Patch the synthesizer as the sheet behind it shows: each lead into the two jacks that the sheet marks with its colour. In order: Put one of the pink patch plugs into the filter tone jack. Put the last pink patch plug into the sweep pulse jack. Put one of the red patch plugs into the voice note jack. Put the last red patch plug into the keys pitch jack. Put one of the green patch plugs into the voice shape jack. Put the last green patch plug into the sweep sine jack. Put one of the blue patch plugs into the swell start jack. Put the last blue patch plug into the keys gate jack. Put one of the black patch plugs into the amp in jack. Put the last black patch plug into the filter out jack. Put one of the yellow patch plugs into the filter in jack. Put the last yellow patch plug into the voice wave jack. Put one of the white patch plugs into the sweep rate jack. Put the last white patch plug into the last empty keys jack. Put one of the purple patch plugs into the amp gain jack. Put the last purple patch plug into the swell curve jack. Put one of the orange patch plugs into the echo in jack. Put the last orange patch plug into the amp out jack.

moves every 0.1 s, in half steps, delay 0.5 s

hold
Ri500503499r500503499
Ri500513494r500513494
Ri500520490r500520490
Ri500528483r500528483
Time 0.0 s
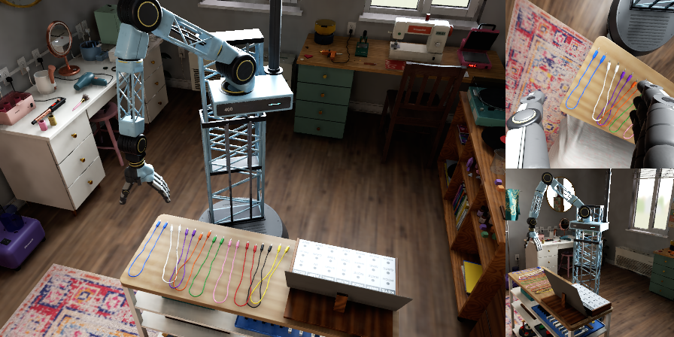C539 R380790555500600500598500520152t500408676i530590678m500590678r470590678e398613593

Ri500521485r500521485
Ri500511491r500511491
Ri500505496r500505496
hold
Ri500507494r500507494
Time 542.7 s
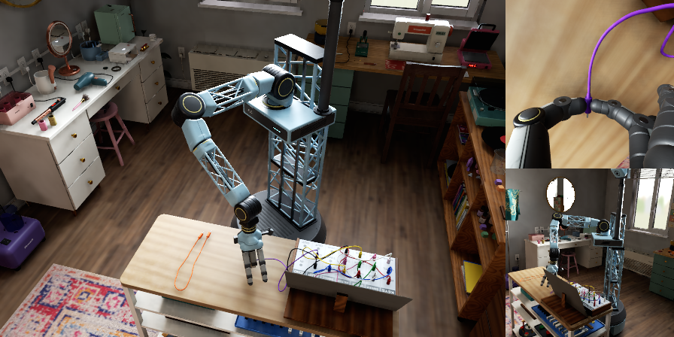C539 R490845516503599486524486404005t500483658i530615665m500511660r470615665e428711599

R501498502t500508496m500488493
R501486502500504500500i500499500r500499501
R500472500500512500500t500509495i500502499m500487492r500502499
R506456500503530501500i500504498m500486492r500503498e506470500
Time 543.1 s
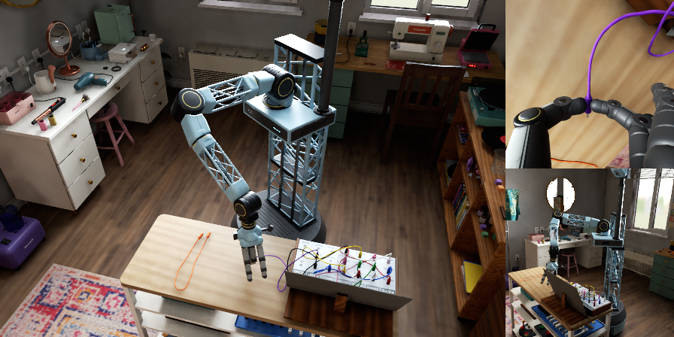C539 R490841515503599486524486404004t500483658i530607670m500511661r470607670e428708600

R514448503503550501500m500485491e511464496
R528450507502560499500t500510494
R538462510504564499500m500484490
R546474511504568499500
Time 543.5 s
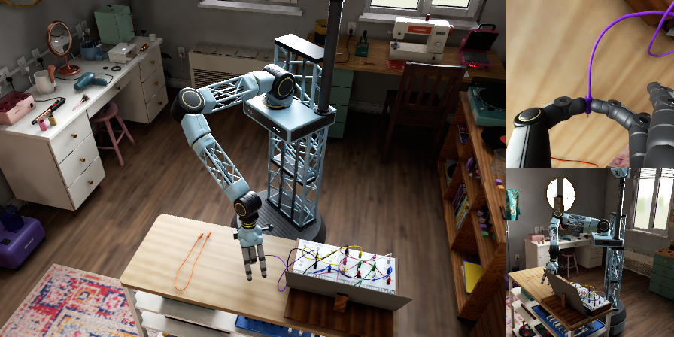C539 R490840516503599486523486404004t500483658i530603672m500511661r470604672e427708601

R550484510504568499500t500511493i500498501m500482489r500499501
R549490512501568497500
R549492512496566495500t500512493i500497501m500481488r500498501
R545492512490560495500e517490488
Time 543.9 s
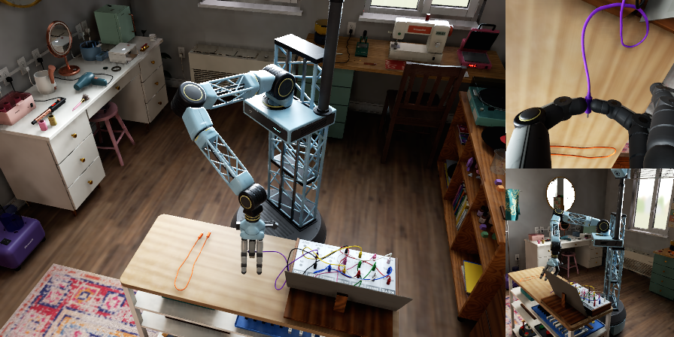C539 R493830516499599487491487401004t500484658i530607670m500511661r470607670e430700600

R538492512482550496500t500513492i500498501m500480487r500498501e503506497
R530494513476544498500e480532509
R528494513472542499500t500514492i500498501m500478486r500497501e472562510
R530496513468540501500e471586508
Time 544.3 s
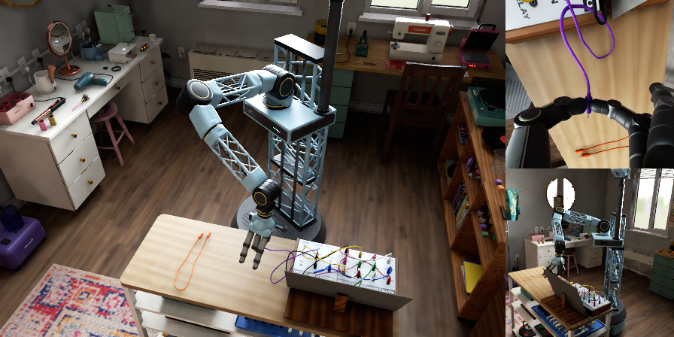C539 R503826519494599491444489418004t500484658i530606671m500511661r470606670e437696594

R534498511463542505500t500515491i500497502m500477485r500497501e486588497
R533496509462544505500t500515490m500476483r500498501e512568479
R538496510460540506500e535548462
R545496514451534507500t500516489i500497501m500475482r500498502e551550452
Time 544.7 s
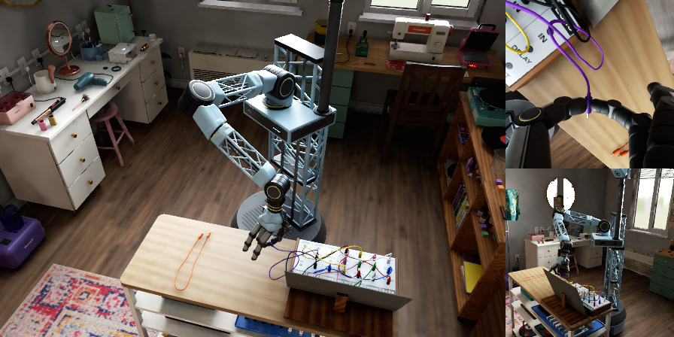C539 R511824521491598482416483448004t500484658i530604672m500511661r470604672e437697593

R552496520444526505500e558560448
R554494521442516499500i500497501m500474481r500497502
R554492519443504495500
R552500520445496490500t500517488i500498501m500473480r500497501
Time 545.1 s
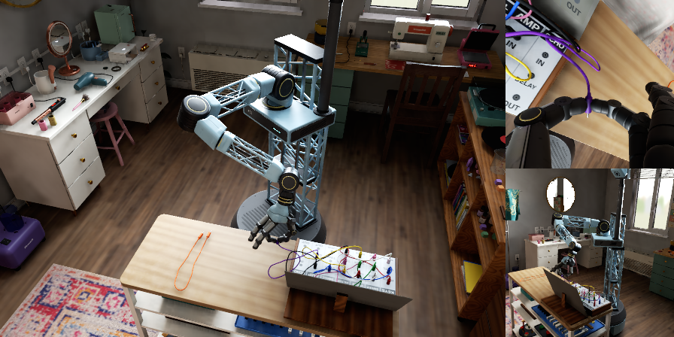C539 R517823523480590462406472482004t500484658i530601673m500511661r470601673e435714592

R548498517446488485500
R545498518449482482500
R540498517451476481500i500498501r500499501
R540502516453472483500
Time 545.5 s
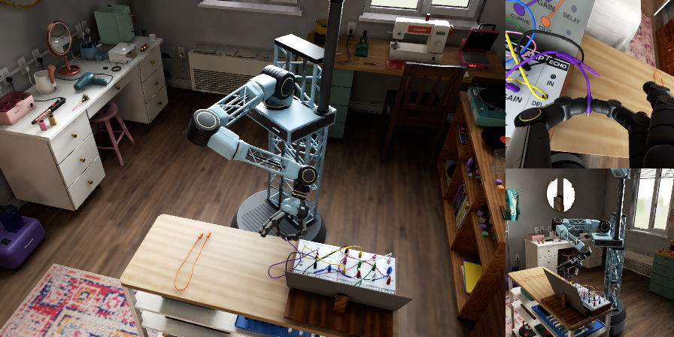C539 R527821525469571436406469512004t500484658i530598674m500511661r470599675e444724583

R534504513455468486500
R529512511458468490500
R520530508465470491500
R510546505473476495500
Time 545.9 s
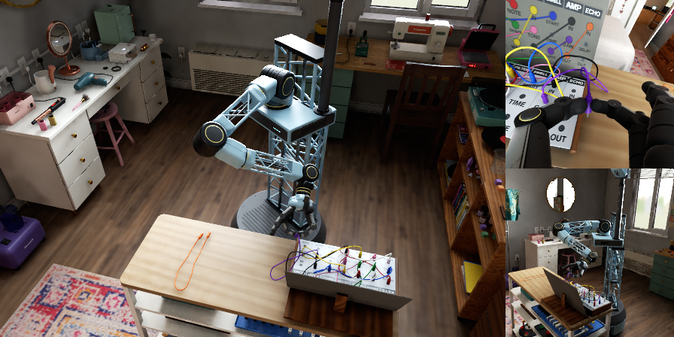C539 R538819528480544412402486515004t500484658i530596675m500511661r470596676e450736580

R503552503
R501546502496496499500
R498530501
R498516501
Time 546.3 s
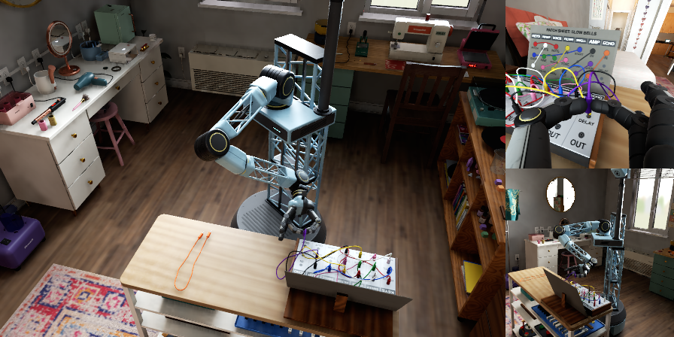C539 R547820531506511401400500493004t500484658i530595676m500511661r470595677e452744580

hold
hold
hold
hold
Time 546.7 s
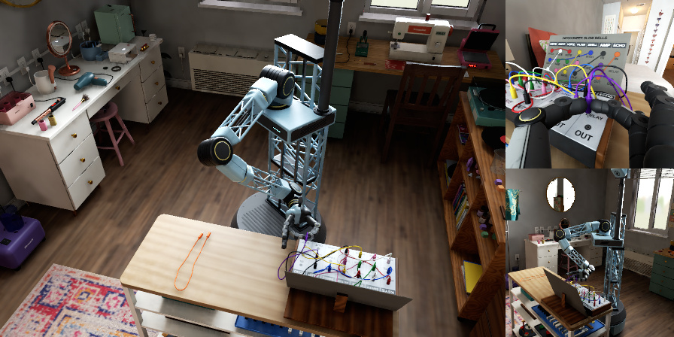C539 R548829531515501401401501485004t500484658i530595676m500511661r470595677e454752580

R499504503498500501500
R499508504
R500508506498500501500
R500508506
R501508502
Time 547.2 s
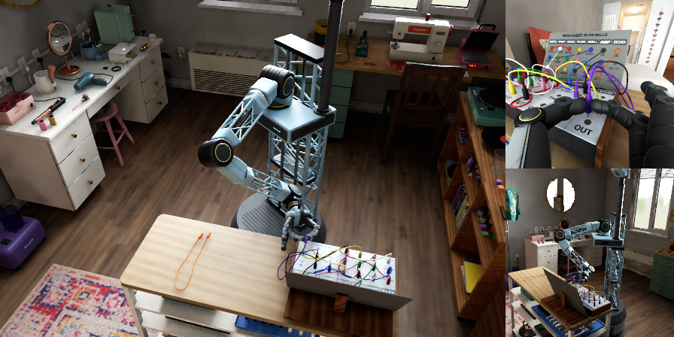C539 R548831531515501401401500485004t500484658i530595676m500511661r470595677e455752580

R501508497
R500506494
R500504494
R501504497
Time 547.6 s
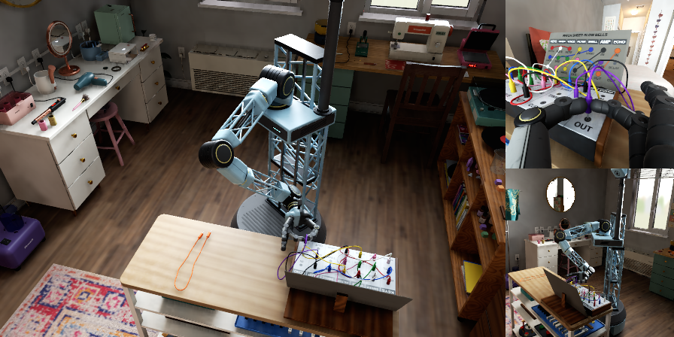C539 R548832532515500401401500485004t500484658i530595676m500511661r470595677e455753580

hold
R500504500
hold
R501506502
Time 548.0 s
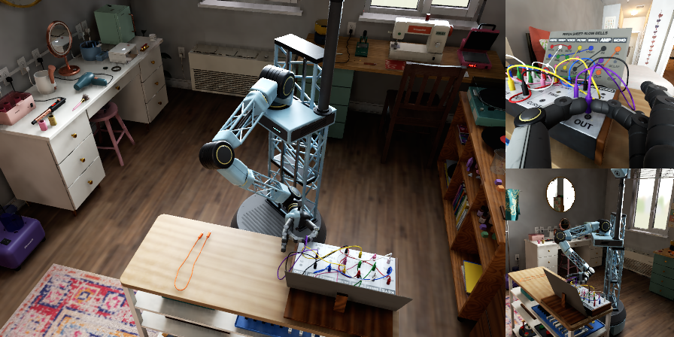C539 R548834531515500401401500485004t500484658i530595676m500511661r470595677e455755580

R500508500
R500510500
R500510500
hold
hold
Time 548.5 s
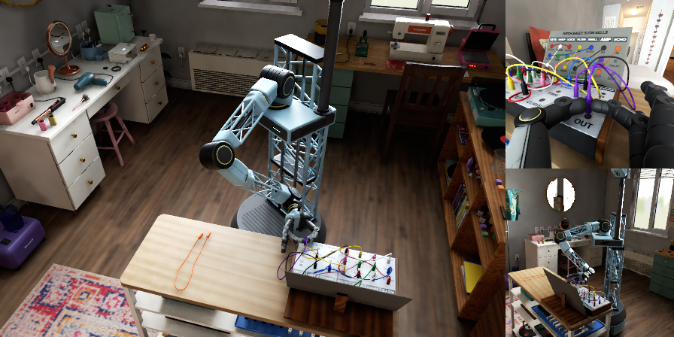C539 R548834531515500401401500485004t500484658i530595676m500511661r470595677e456755580

hold
hold
hold
hold
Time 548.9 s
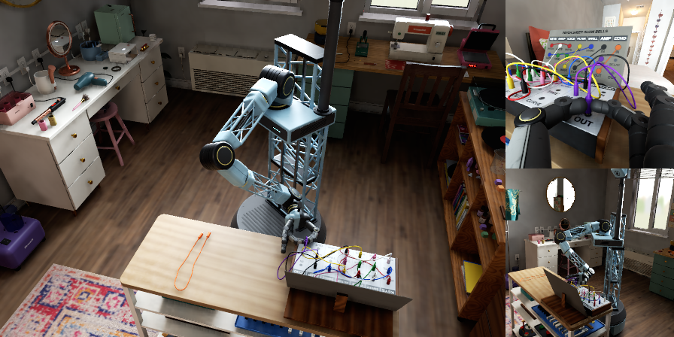C539 R548835531515500401401500485004t500484658i530595676m500511661r470595677e456756580

R500502500t500513492m500478486
Rt500505497m500492496
Rt500499500m500500501
Rm500501500
Rt500499500
Rt500498500m500502500
Rt500496500m500504500
Rt500494500i500510495m500508500r500510495
Rt500494500i500516491m500508499r500517491
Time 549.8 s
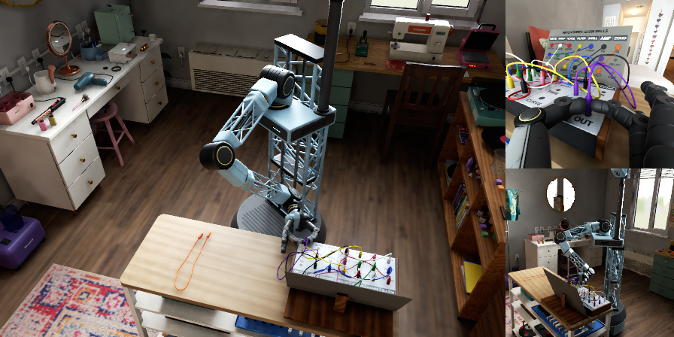C539 R548835531515500401401500485005t500483658i530595676m500511661r470595677e456756580

Rt500497500i500517490m500505499r500517490
Ri500515490r500513491
Ri500511492
Ri500509494r500507494
R501500502503500501500i500506495
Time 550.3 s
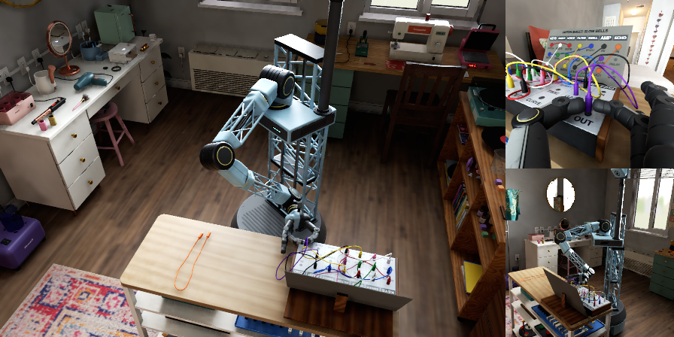C539 R548835531515500401401500485012t500480658i530597675m500516661r470597676e456756580

R500500500509500501500i500505496
R499498498520502503500r500506495
R499498496532502506500
R501498497541502507500r500506495
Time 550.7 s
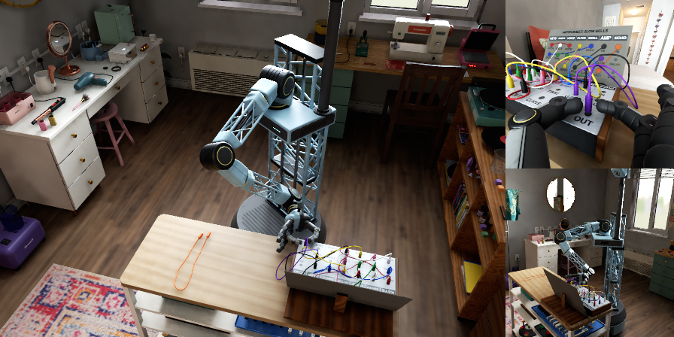C539 R548835531515500401401500485020t500477658i530618662m500520660r470613667e456756580

R499496498545502507500e486412490
R499496498548502508500
R501496497548500508500r500505496
R501496497550500508500
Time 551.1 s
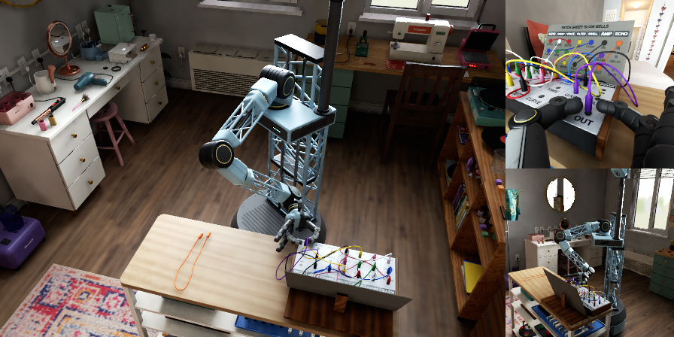C539 R548836531514507401401500486020t500477658i530624657m500520660r470614666e455753580

R501496497550502508500r500505496
R501496497548502508500r500505496
R501498497548500508500r500505496
R499498498548500508500r500505495
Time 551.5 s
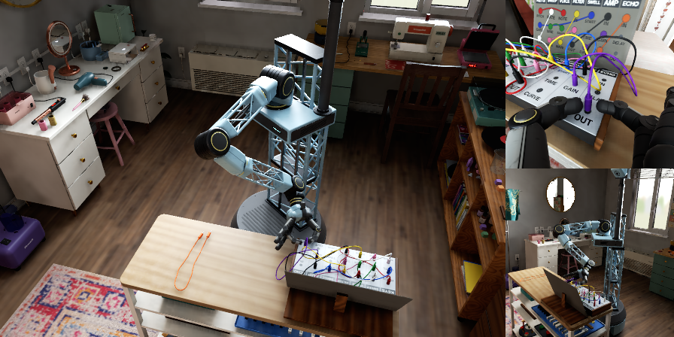C539 R548836531511538408401499487020t500477658i530625657m500520660r470615665e452737579

R499496496546502509500r500504496
R501496496541502509500r500504496e558408490
R501498496539500507500r500503497
R497498497537500508500
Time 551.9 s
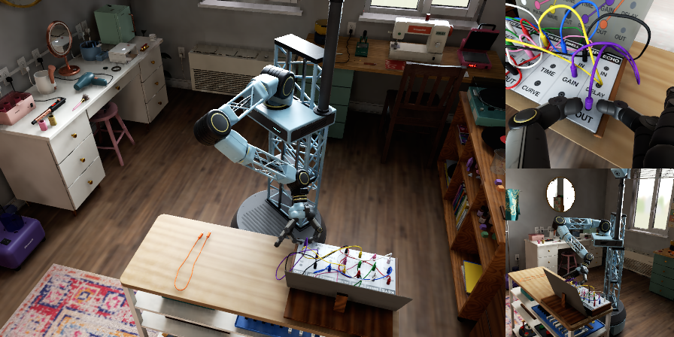C539 R548836531507567426401498488020t500477658i530625657m500520660r470619662e454716576

R498496494535500509500e554446491
R500498494534500507500r500503497e529482492
R498500494536500506500r500503497e502518493
R497500497537500508500r500503497e491536493
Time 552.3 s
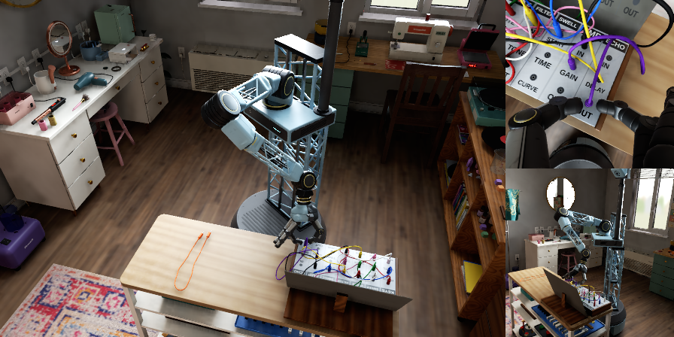C539 R548837531502589454401496488020t500477658i530625657m500520660r470620661e467691574

R497500499534500507500r500503497
R500500500523500505500
R501500502513500502500
hold
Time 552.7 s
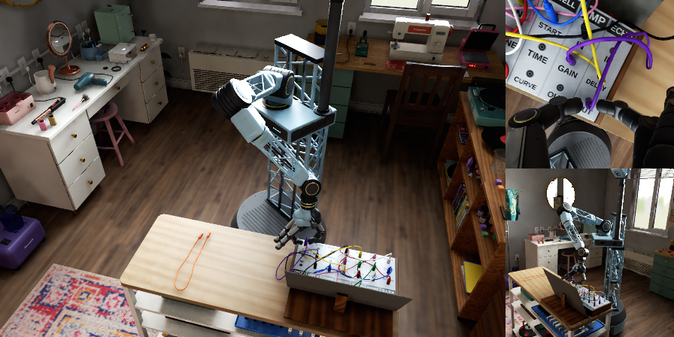C539 R548836531498597478401495487020t500477658i530625657m500520660r470618663e473686572

Rr500506495
hold
hold
Rr500505496
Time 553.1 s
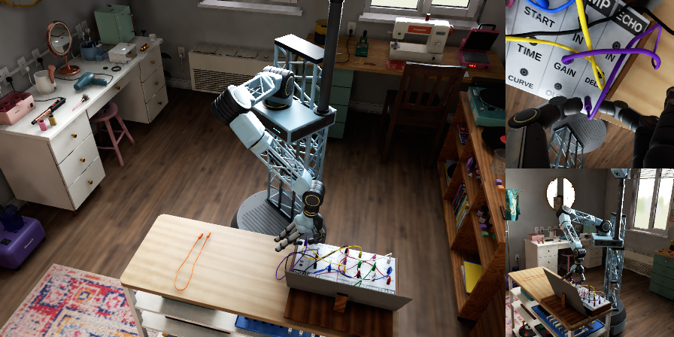C539 R548836531494600497401494485020t500477658i530625657m500520660r470616664e473691571

Rr500505496
R497500499r500505496
Rr500504496
hold
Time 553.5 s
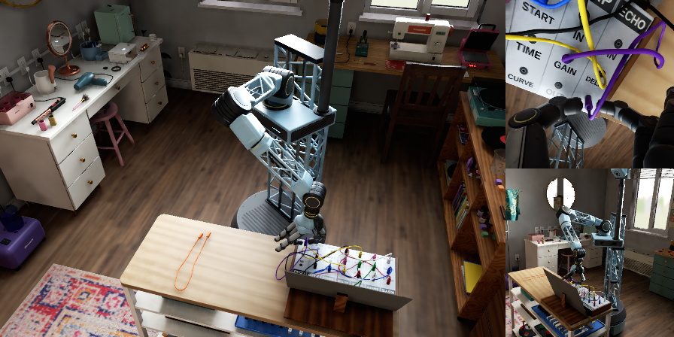C539 R548836531494600499401494485020t500477658i530625657m500520660r470617663e473692571

Rr500503497
Rr500505496
hold
Rr500502498
